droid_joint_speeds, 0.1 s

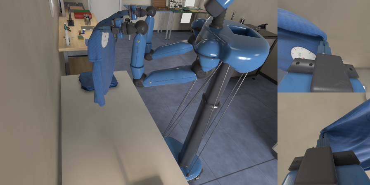R joints -4 59 122 -4 -101 90, 660 -185 742, 98 1 -17, -17 1 -98, 2. L joints -3 59 122 -3 -101 90, 660 198 740, 98 0 -17, 17 0 98, 4. Torso joints 755. Base. Camera 307 1127 1061, 9 -80 -60, -98 -18 10

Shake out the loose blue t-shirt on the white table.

[-0.03, 0.00, 0.00, -0.03, 0.00, -0.01, 0.99, 0.03, 0.00, 0.01, 0.03, 0.00, 0.01, 0.97, 0.000, 0.000, 0.000, 0.00]
